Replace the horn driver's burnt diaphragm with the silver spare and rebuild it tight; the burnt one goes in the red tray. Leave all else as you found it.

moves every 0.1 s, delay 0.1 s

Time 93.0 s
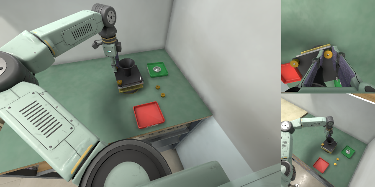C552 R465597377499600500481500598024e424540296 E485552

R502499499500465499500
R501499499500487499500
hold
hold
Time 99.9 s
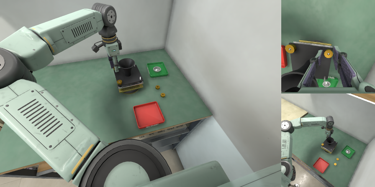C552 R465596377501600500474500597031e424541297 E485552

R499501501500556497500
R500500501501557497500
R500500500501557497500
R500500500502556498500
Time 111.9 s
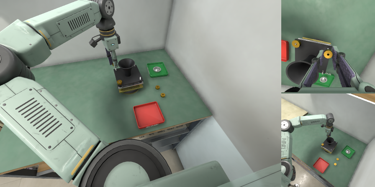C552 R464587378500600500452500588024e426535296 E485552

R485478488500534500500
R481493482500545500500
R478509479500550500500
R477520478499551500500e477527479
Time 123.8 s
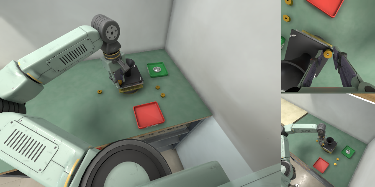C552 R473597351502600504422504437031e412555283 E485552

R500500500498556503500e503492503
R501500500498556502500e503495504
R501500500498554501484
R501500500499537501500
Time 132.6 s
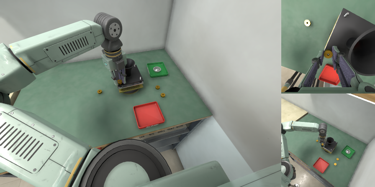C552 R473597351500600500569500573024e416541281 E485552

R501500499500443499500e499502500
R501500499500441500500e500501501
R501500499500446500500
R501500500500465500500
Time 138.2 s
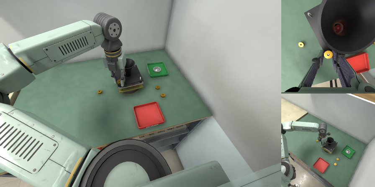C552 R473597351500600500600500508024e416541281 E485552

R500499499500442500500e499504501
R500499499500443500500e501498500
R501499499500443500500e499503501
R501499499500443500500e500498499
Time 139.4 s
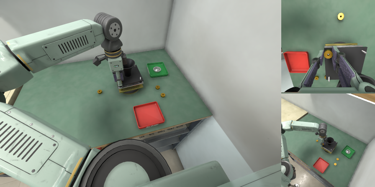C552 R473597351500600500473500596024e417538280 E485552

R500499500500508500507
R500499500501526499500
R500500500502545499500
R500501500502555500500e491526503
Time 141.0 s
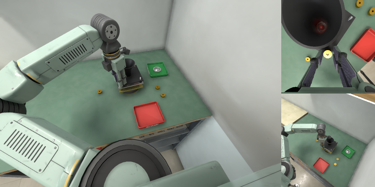C552 R473597351503600505560502420031e412554282 E485552

R500499500501558503500e500501501
R501500500501557503500e501497501
R500500500501556503500
R500500500501557502500e500498499
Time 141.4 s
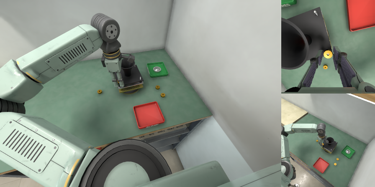C552 R473596351502600504492505400031e412554283 E485552

R500501500501556502500e500497498
R500500500501556503500
R500500500500556503500e502495502
R500500501499556503500
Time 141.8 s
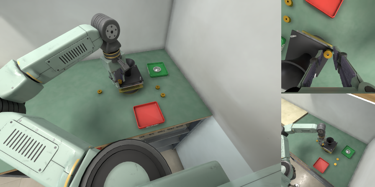C552 R473596351502600504417504445031e412554283 E485552

R500499500499557503500e503489501
R501500500498557502500e503495504
R500500500498554502484
R501500500499537501500
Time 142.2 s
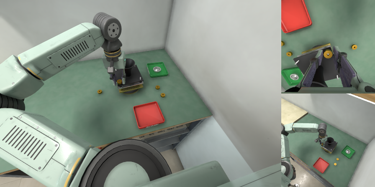C552 R473596351500600500402500521030e413552285 E485552

R500500500499514500500
R500500500500482500500
R500500500500457500500
R500500500500445500500
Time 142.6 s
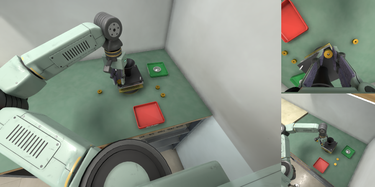C552 R473596351500600500401500516024e414553285 E485552

R500500500500444500500e504477493
R500500500500443500500
R500500500500443500500
R500500500500443500500e503489497
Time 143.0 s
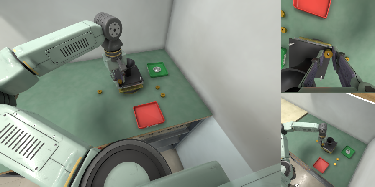C552 R473596351500600500428500431024e415542282 E485552

R500500500500443500500e501496498
R500500500500442500500e501496498
R500500500500442500500e499500499
R500500500500442500500e500499500
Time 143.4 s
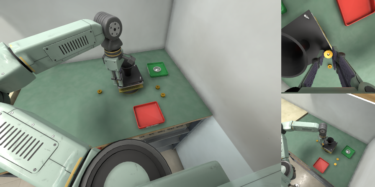C552 R473596351500600500501500400024e416541281 E485552

R500500500500442500500e499503501
R500500500500442500500e500499499
R500500500500442500500e499503500
R500500500500442500500
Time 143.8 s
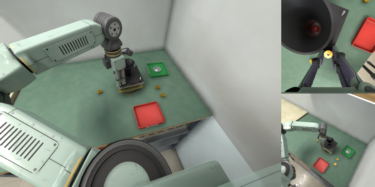C552 R473596351500600500574500433024e416541281 E485552

R500500500500443500500e499501500
R500500499500442500500e500499499
R500500499500443500500e498505501
R500499499500442500500e500499499
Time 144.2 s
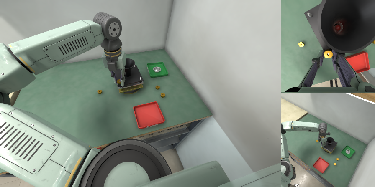C552 R473596351500600500600500508024e416541281 E485552

R500499500500442500500e499503501
R500498500500443500500e501497499
R500497500500443500500e501498500
R500497499500443500500e501497499
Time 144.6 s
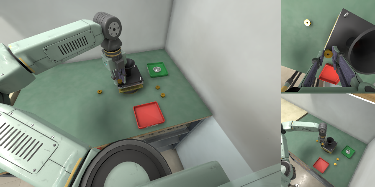C552 R473596351500600500561500579024e416540281 E485552

R501499500500443500500e500501501
R500499500500443500500e501499500
R500500500500445500500
R500500500500466500500
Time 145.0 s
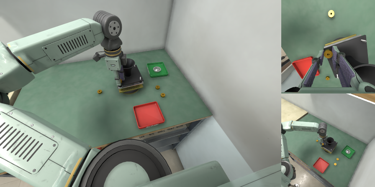C552 R473595351500600500485500599024e416539280 E485552

R500499500500486500500
hold
R500500500
R500499500
R500493500
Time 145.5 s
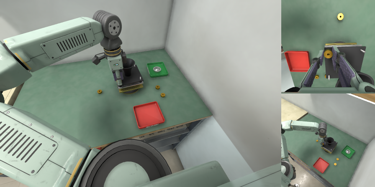C552 R473595351500600500473500596024e417537280 E485552

R500485499
R498478496e501494496
R496475493500503500500
R489477492500519500500
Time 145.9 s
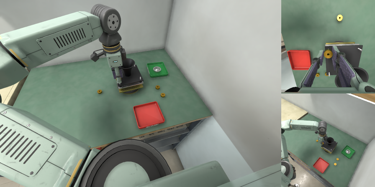C552 R473588350500600500474500596024e417535278 E485552

R481483492500538500500
R475500492499550500500
R473517491499556500500
R474527491500556501500e486527484
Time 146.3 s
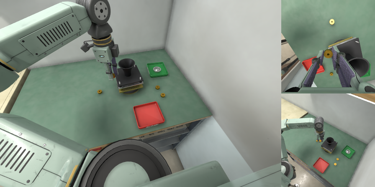C552 R466584347500600500519500598024e414540275 E485552

R475529491500557501500e490515479
R477530491500557500500e492514480
R479533492500559500500e490527483
R481535494500558500500e491532488
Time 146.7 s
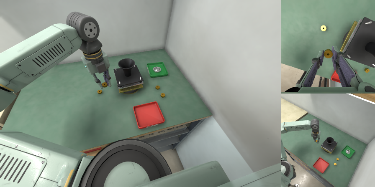C552 R454597343500600500589500545024e407553266 E485552

R485536495500557500500e493535492
R490535496500554500500
R495532498500547500500
R497528499500531500500
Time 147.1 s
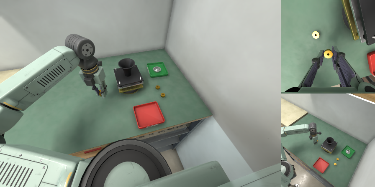C552 R449612341500600500595500468024e405566263 E485552

R500523500
R500516500
R500509500501500500514
hold
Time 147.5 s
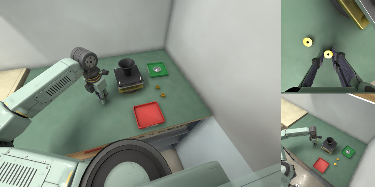C552 R448620341500600499587499451024e405570262 E485552

R500501500
hold
hold
hold
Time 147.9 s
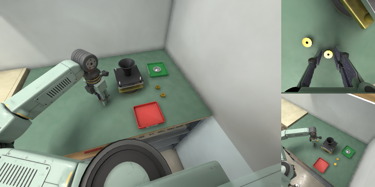C552 R448621341500600500587500451038e405571262 E485552

R500491500
R500480500500501500513
R500465500500505500500e502473501
R501453500500509500525e504460500
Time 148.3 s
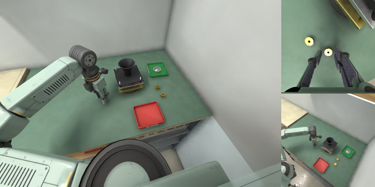C552 R448614341500600500586500449045e405565262 E485552

R502447501500512500500e507451499
R504446503499513500525e510452503
R509448508499514500500e511462511
R515451513500514500520e511474520
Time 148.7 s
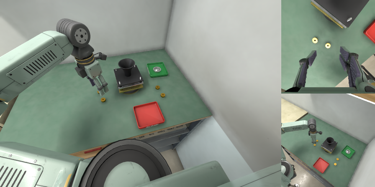C552 R450592342500600500575500434077e409547264 E485552

R522456518500514500500
R527461522500513500519
R531465526500513500500
R533468528500513500500
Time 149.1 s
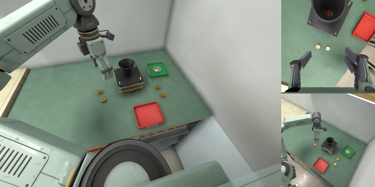C552 R461575351500600500561500421100e415539277 E485552

R535469528500514500500
R535472529500514500500
R535483529501514500500
R534498528501513500500
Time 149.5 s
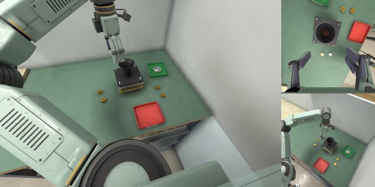C552 R475564363500600499544499410100e426533294 E485552

R524519520501512500500
R513534511500511500500
R503533504500507500500
R500523500
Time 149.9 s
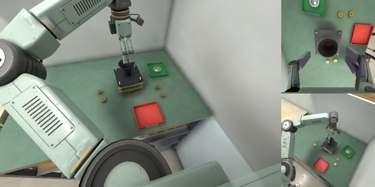C552 R482574368500600499530499405100e428538301 E485552

R500513499
R500509500
hold
hold
